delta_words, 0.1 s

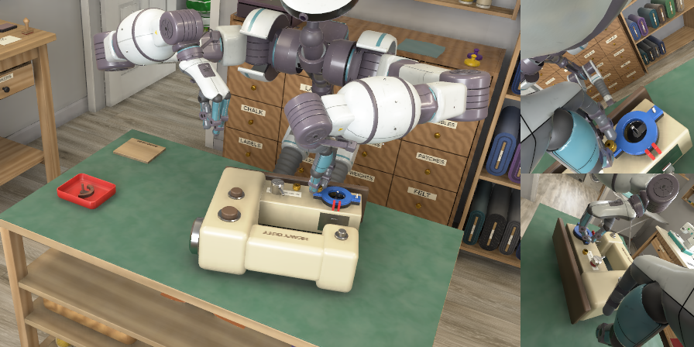R -68 670 1331, 0 100 0, 62 0 -79, 5, tips 22 40 153, 24 77 155, 9 54 93. L 199 737 1194, -1 100 2, -35 1 -94, 2, tips 16 -45 152, 33 -74 153, 8 -61 151. Base. Camera 874, 4 52 86, 100 -8 0

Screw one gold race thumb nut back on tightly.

R right 1 up 1 tipaway 0t500500500m500500500 L right 7 down 1 away 1 cw 12 tipright 1 close 2t507488497i499504499m500499501 B500500500
